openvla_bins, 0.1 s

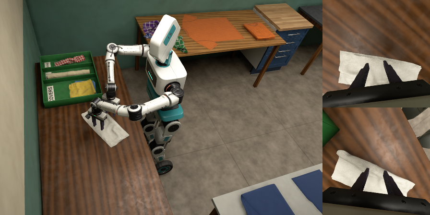R -392 44 1963, -16 71 69, 89 41 -21, 54. L -459 139 1865, -12 65 75, -89 -41 21, 54. Base. Camera 1606, 12 -66 -74

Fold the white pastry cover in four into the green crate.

130 132 127 126 138 139 107 126 127 132 125 136 139 108 128 128 128
